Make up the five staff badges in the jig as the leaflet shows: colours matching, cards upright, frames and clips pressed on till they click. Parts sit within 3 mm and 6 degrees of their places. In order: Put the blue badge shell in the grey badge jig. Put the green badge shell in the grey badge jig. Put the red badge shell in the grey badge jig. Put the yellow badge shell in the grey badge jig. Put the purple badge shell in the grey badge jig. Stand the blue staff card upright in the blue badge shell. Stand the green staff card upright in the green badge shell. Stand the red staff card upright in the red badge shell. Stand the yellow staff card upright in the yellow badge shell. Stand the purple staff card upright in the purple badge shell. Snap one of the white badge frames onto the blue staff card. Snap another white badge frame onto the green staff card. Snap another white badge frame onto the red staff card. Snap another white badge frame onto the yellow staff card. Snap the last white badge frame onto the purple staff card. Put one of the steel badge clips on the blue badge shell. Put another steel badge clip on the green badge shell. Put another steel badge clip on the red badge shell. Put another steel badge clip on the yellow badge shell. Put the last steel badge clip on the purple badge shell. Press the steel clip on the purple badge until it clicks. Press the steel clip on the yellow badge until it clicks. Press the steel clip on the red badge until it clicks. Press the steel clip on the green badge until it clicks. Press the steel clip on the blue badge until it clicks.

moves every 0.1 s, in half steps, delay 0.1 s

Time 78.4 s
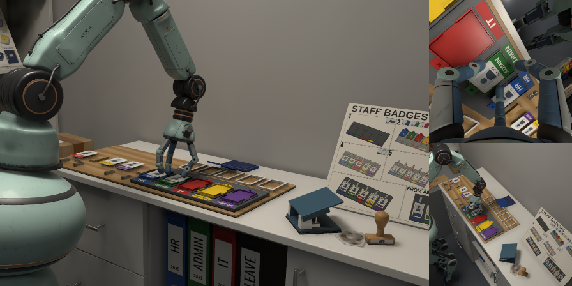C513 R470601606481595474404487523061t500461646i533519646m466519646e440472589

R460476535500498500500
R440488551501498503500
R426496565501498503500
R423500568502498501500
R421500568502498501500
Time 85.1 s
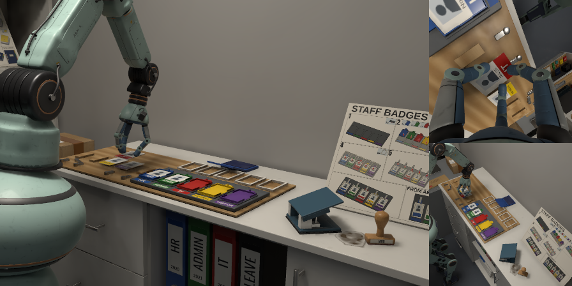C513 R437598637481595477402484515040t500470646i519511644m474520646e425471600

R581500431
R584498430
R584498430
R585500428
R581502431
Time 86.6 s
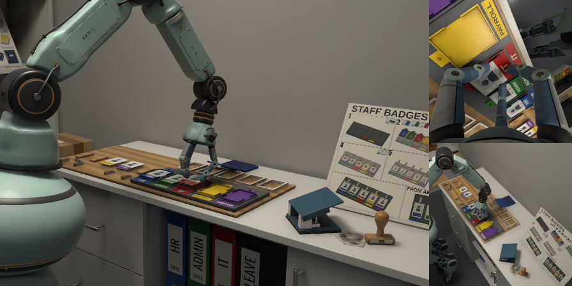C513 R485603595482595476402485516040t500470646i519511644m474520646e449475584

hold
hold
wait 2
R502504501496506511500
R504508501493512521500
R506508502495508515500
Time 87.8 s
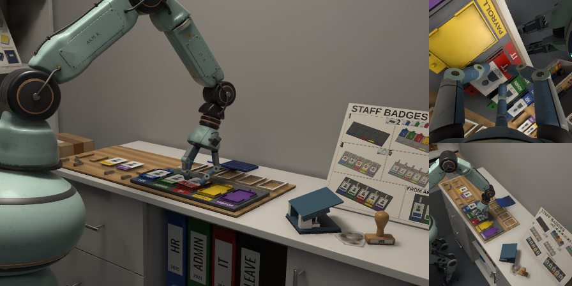C513 R486605596472593475405477521039t500470646i519511644m475520646e454481585

R501502496
R503502497502500494500
R500504500497500490500
R497506503492500487500
hold
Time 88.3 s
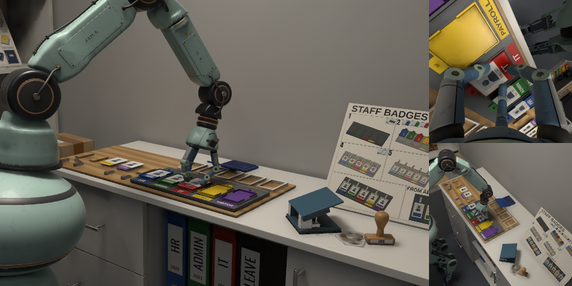C513 R486606595479595475404484521039t500471646i519511644m475520646e452479585

hold
hold
R500500500t500504499i502501500m505493498
Rt500499500i507504502m501496500
Rt500493500i512507502m495499500
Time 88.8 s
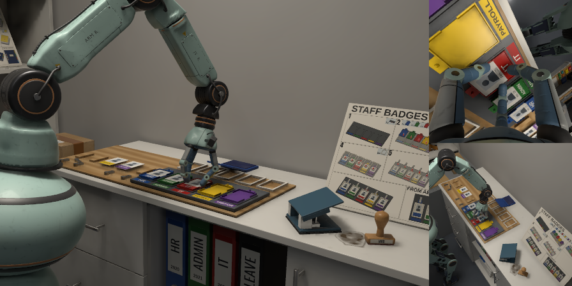C513 R486606595480595474403485521041t500470646i521512644m475520646e451479586

Rt500492500i512507502m493500500
Rt500492501m492500501
R500500500t500496501m492499501
R500500500498500499500t500499500m493499501
Rm493499501
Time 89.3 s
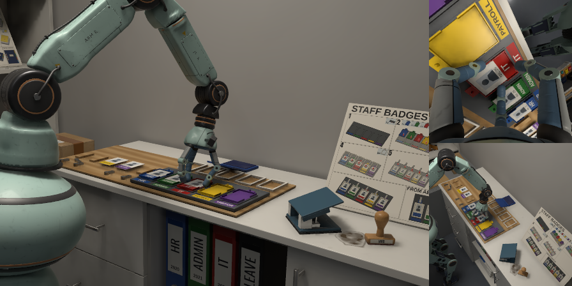C513 R486606595480595474403486521058t500462647i532519646m469519646e451478586

Rm493500501
hold
R499500497
Rm494500501
R499496497m495500501
R498490499
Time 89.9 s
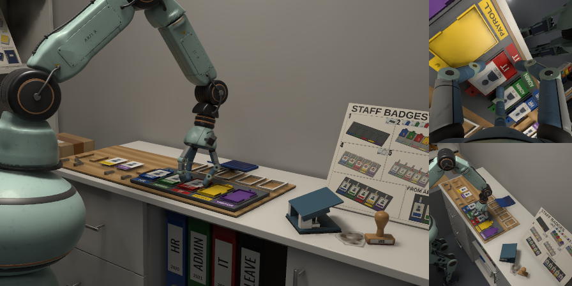C513 R486605595480595474403486521061t500462646i532519646m464519647e451478585

R498482499m499500500
R498470499m504500500
R490466509
R469470527
R447480547502498501500
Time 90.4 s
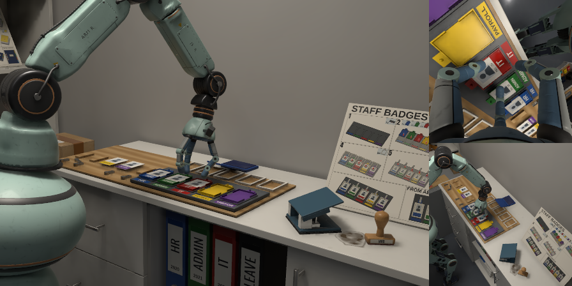C513 R483598597480595474403486521060t500462646i532519646m466519647e446473585

R431492563
R422498570502498501500
R417500573502498501500
R419500573502498501500
R420502572
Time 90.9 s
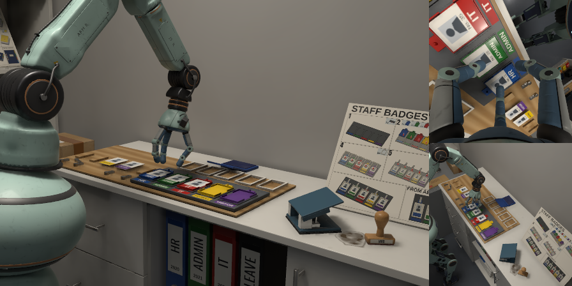C513 R462597616482595475403486519060t500462646i532519646m466519647e435470592

R420500572501498503500
R419500573
R420500572502498501500
R419500573504498501500
R422500572504498501500
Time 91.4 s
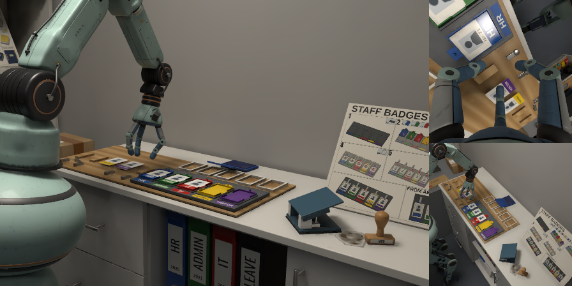C513 R437597638482595475402486516060t500462646i532519646m466519647e425472601

R422500572502498501500
R420502572501498503500
R423504568501498503500
R435512558502498501500
R450526546
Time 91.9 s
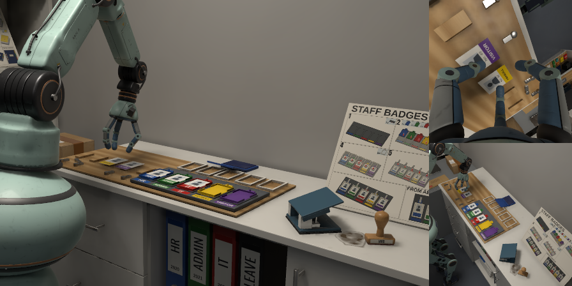C513 R419598655482595475402485514060t500462646i532519646m466519647e415477611

R468530531
R487524514
R497512501
R501506498502500501500
hold
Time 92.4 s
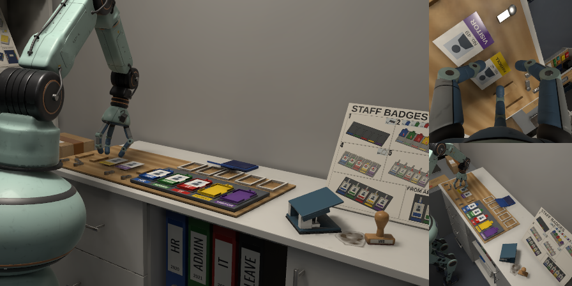C513 R415603659482595476402485514060t500462646i532519646m466519647e414481615

hold
hold
R500510500
R500520500
R500522500
R500518500
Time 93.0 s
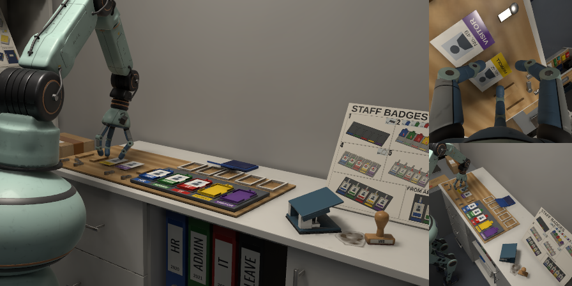C513 R415607659482595476402485514060t500462646i532519646m466519647e414483617

R500512500
R500506500
hold
hold
hold
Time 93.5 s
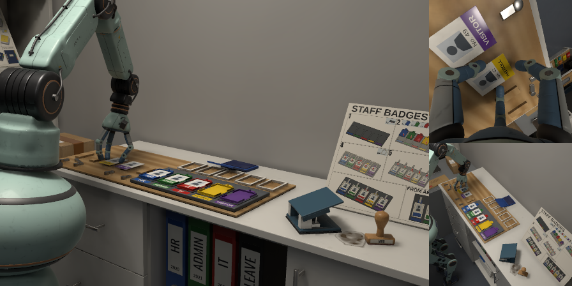C513 R415608659482595476402485514060t500462646i532519646m466519647e415484617

Rt500510500i492495500m505498499
hold
Rt500505500i496498500
Ri497498500m504497500
R500502500499500502500t500499500
Rm504497500
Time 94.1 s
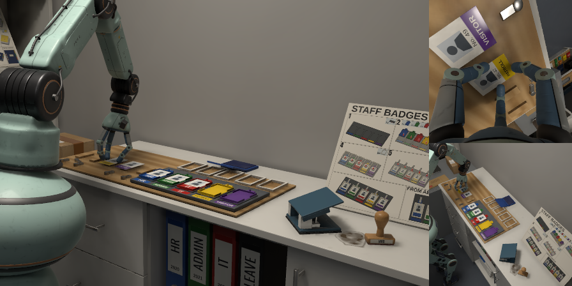C513 R415608659481595476402484514046t500469646i525514646m471517647e415484617

Rt500503499i498499499m503498499
Rt500507498i494497497m507495497
Ri493496497m507495497
Rt500507498
Ri498499500
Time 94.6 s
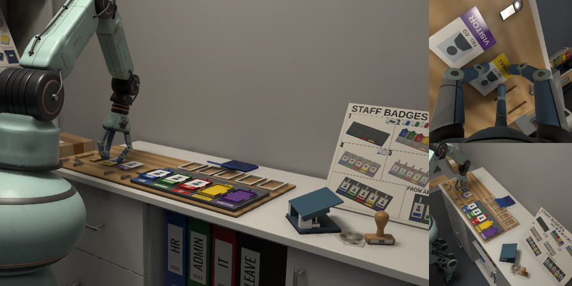C513 R415608659481595476402484514040t500470646i519511643m473519646e415484618

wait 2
R500498500
R500496500
R500490500
R500484500
R500474500
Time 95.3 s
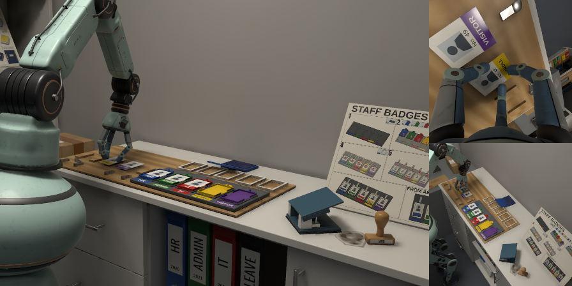C513 R415607659481595476402484514040t500470646i518511644m473519646e415483617

R503466497
R521460482
R542460466
R560474449
R571494436498502499500
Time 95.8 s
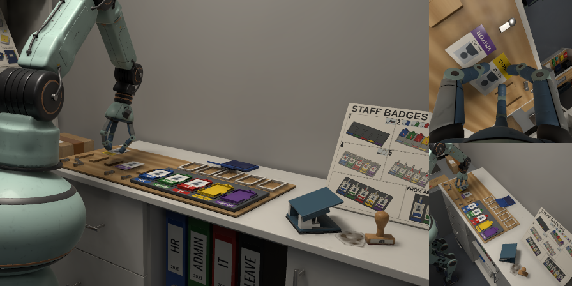C513 R421597654481595476402484514040t500470646i518511644m473519646e418475609

R577500432
R579500432
R577500432
R581500431
R578500434499502497500
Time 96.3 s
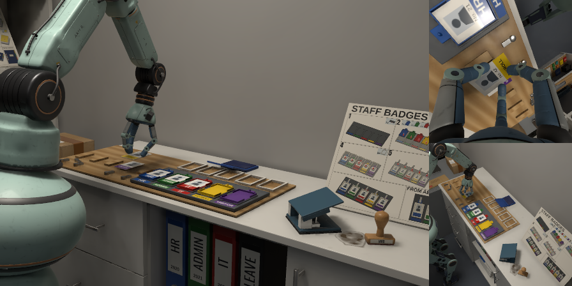C513 R444597633481595476402484515040t500470646i518511644m473519646e427472600

R579500432
R577500432
R576500433498500499500
R576500433
R579500432
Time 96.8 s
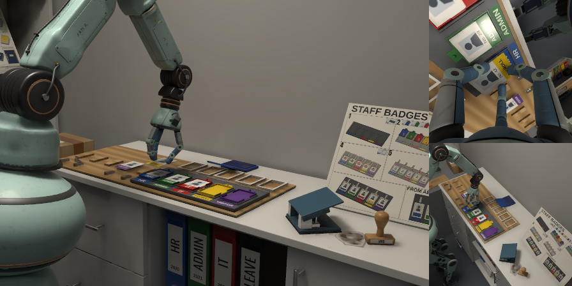C513 R463597616480595476403484517040t500470646i518511644m473519646e437471591

R579500432499502497500
R577500432
R577500432
R579500432498500499500
R576502435
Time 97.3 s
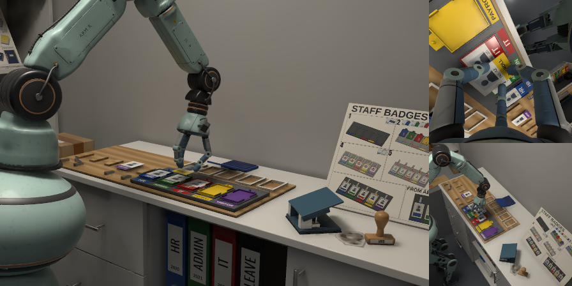C513 R485597597481595476403485518040t500470646i518511644m473519646e448474583

R570504440
R558516450499502497500
R540528463
R521526482
R506518494
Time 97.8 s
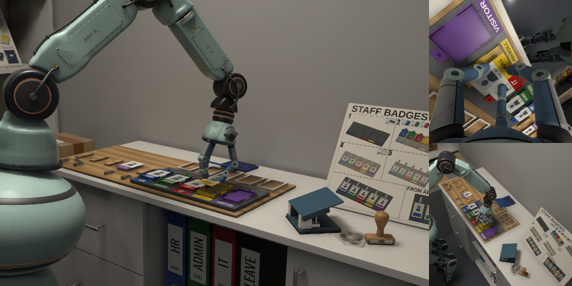C513 R500602584481595476403485519040t500470646i518511644m473519646e456479578

R500510500
hold
hold
hold
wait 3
R500504500498502512500
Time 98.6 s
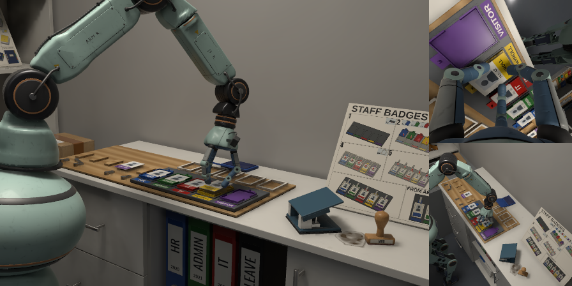C513 R501603584481595475403486519040t500470646i518511644m473519646e457480579

R500506500497504522500
R502508501497502516500
R500506500
R501504503
R503502503503500499500
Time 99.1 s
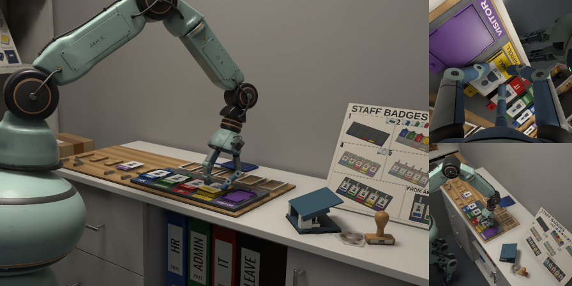C513 R500605584471592474405476520040t500470646i518511644m473519646e461485579

R504504501506500496500
R501504498508500494500
R501502496506500496500
R503502497501500496500
R500504500497500490500
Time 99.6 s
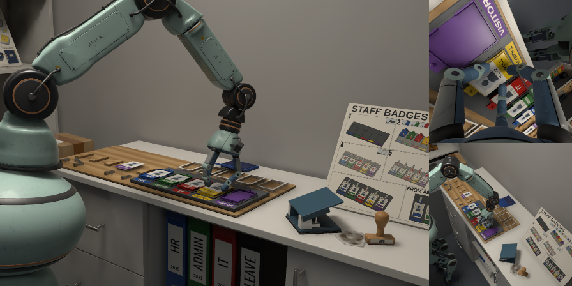C513 R501606583474594478404478520040t500470646i518511644m474520646e460484578

R495504502492500487500
R497502501495500490500
hold
R500500500
hold
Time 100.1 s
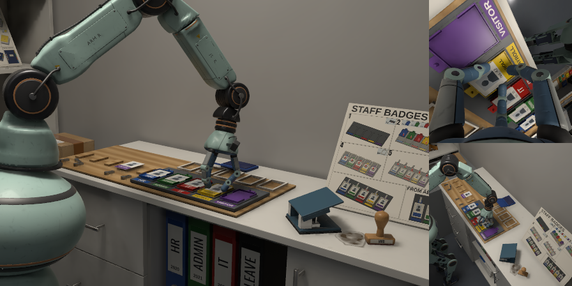C513 R501606583481595475403486520040t500471646i518511644m473520646e458482579

Rm506493498
Rt500502499i503502501m503494499
Rt500496500i510505502m498497500
Rt500492500i514508502m494499500
R500500500498500499500t500492501m493500501
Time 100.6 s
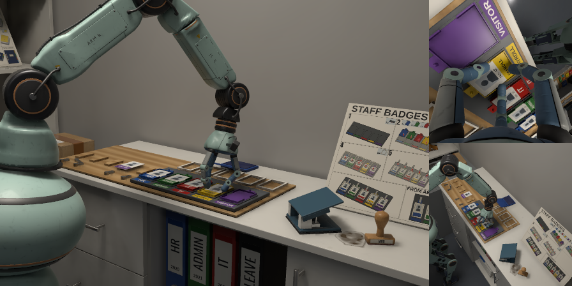C513 R501606584481595475403486520048t500467646i526515646m472519646e458482579

Ri507504501m493500501
Rm494500501
Rm494500501
Rm494500501
Rm494500501
R500502500m494501501
R501500498m494501501
R499498497m494501501
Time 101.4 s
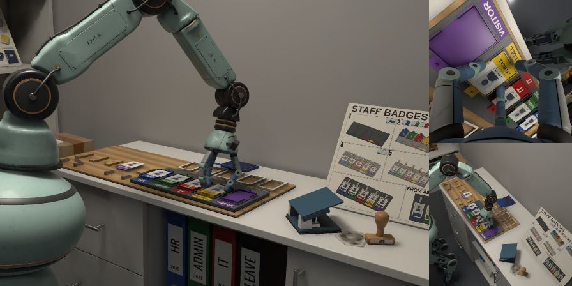C513 R501606583481595474403486520060t500462647i533519647m467519646e458482579

R499494497
R498486499
R498474499m502500500
R497466503m504500500
R479470518
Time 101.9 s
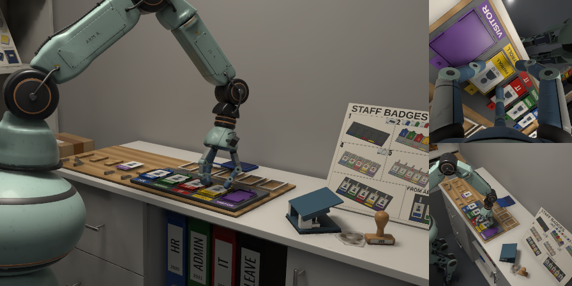C513 R500601583481595474403486520062t500462647i533519647m463520647e456478578

R457476538
R440486557502498501500
R425494569
R420500572501498503500
R420500572
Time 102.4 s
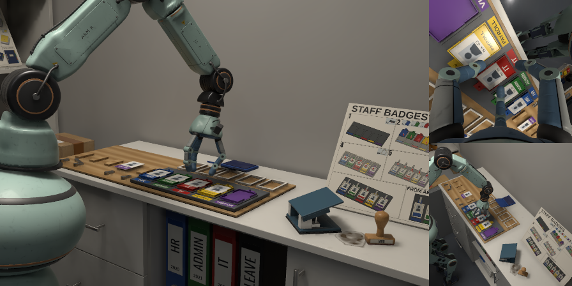C513 R483597599481595474403486519060t500462647i533519647m466520647e445473585

R421500574502498501500
R419500575
R420500572
R419500573501498503500
R419500573
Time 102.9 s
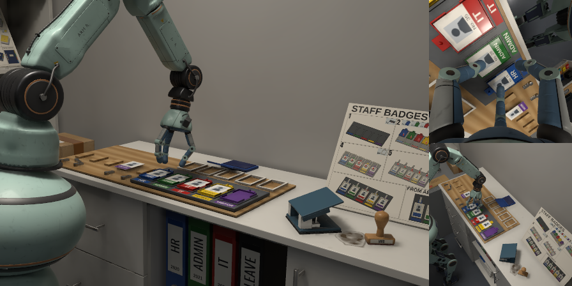C513 R463597617482595474403486517060t500462647i533519647m466520647e435471594

R419500575504498501500
R421500574
R419500573
R422502570
R431506565502498501500
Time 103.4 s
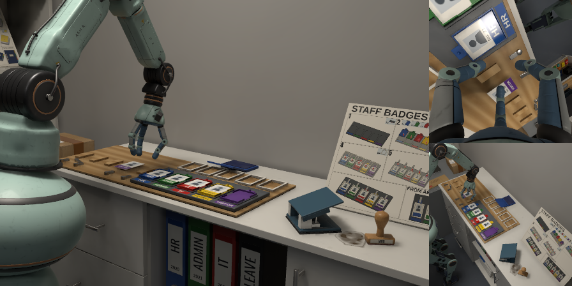C513 R441597637482595475402486516060t500462647i533519647m466520647e425473603

R441518554
R454530541
R478528520501500503500
R495520507
hold
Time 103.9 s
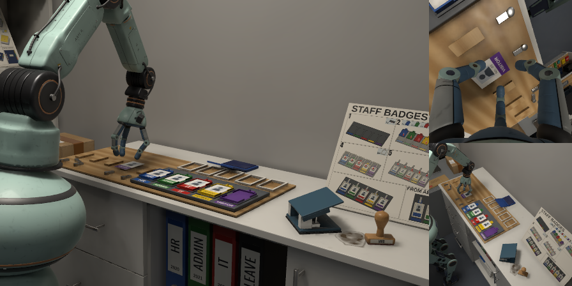C513 R429603648482595475402485514060t500462647i533519647m466520647e421478610

R501504498
hold
R500500500
hold
hold
R500510500
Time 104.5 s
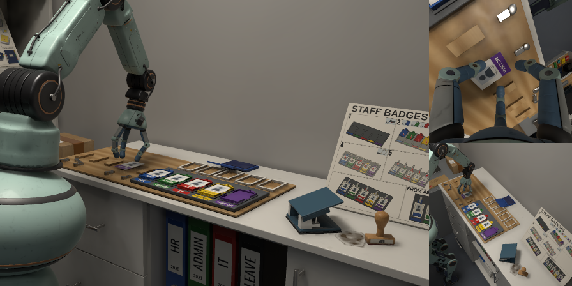C513 R430603648481595476402485514060t500462647i533519647m466520647e422478610

R500520500
R500522500
R502516501
R500510500
R500506500
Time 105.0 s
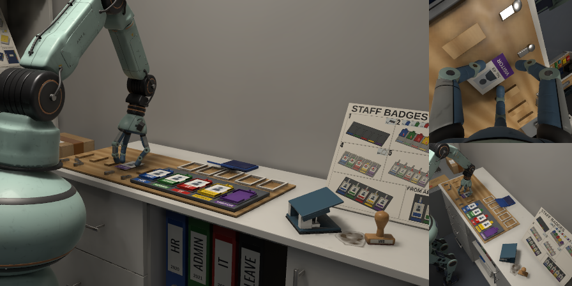C513 R430608648481595476402485514060t500462647i533519647m466520647e423481612

hold
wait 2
Rt500506500i496498500m505497500
hold
Rt500506500i496498500m505497500
Rt500506500i496498500m505497500
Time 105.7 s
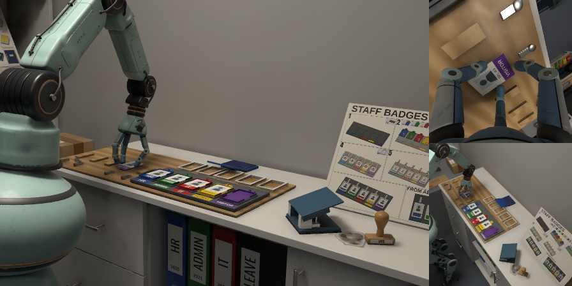C513 R430608648481595476402485514052t500467647i530517647m470518647e423481612

Ri496498500m505497499
Rt500501499i496497500m501499499
Rt500504498i497498499m505496498
Rt500507498i494496498m509493497
Rt500508498m510493497
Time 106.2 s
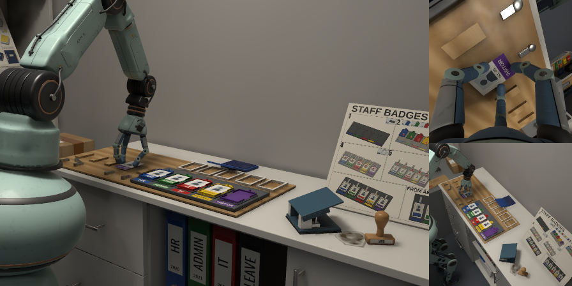C513 R430608648481595476402485514044t500469647i524514646m473518647e423481612

Ri496498498
hold
hold
R500498500
R500496500
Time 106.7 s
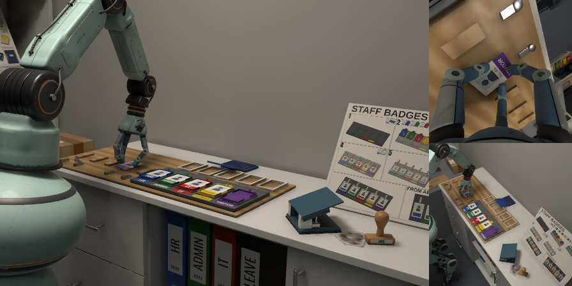C513 R430608648481595476402485514040t500470647i520511644m475520647e423481612

R500490500
R500484500
R500476500
R503466497
R519460481
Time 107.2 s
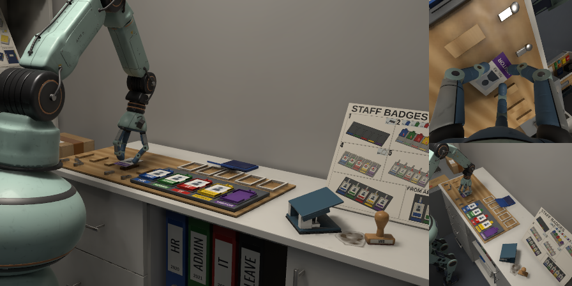C513 R430604648481595476402485514040t500470647i520511644m475520647e422477609

R540462463
R561476447
R573492437
R577500432
R579500432498502499500
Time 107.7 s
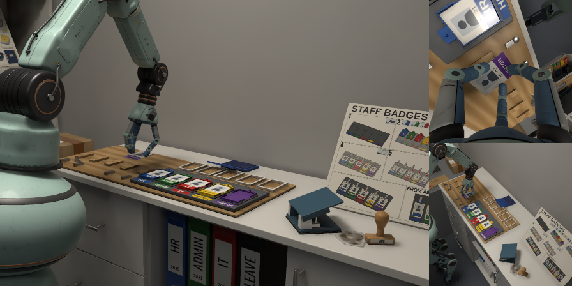C513 R446597633481595476402484514040t500470647i520512644m475520647e428472600

R579500430
R578500430
R577500432
R577500432
R577500432499500497500
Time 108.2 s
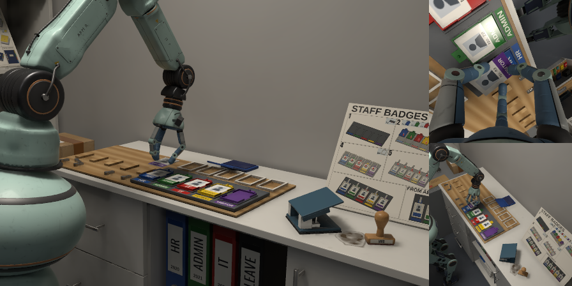C513 R468597614481595476402484515040t500470647i520512644m475520647e438472591

R577500432
R579500430
R579500430
R579500430498502499500
R577500432
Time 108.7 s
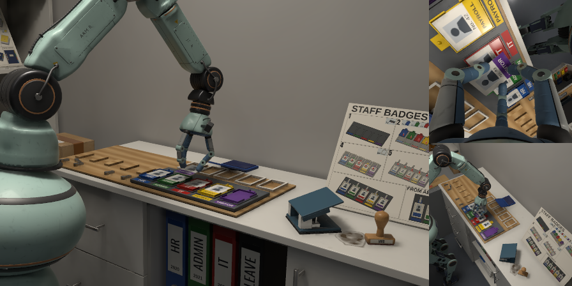C513 R487597597481595476402485516040t500470647i520512644m475520647e449474582

R577500432
R577500432501500498500
R573500437
R567504441
R557518452499500497500
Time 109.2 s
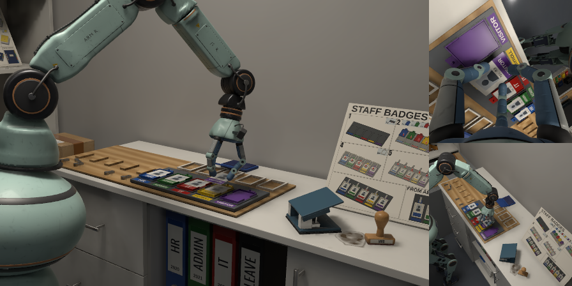C513 R508597579481595477403485517040t500470647i520512644m475520647e459480574

R543528462
R521526482
R506518494
R500510500
hold
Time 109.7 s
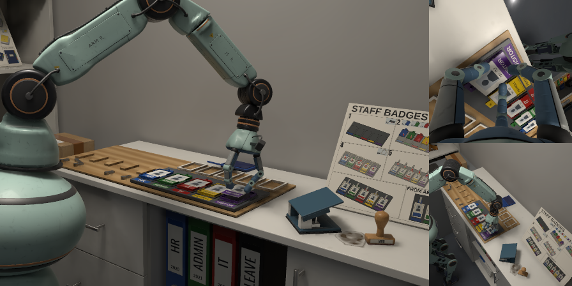C513 R516603572482595476403485517040t500470647i520512644m475520647e464485572

hold
hold
hold
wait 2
R501502503496508511500
R502506505491514520500
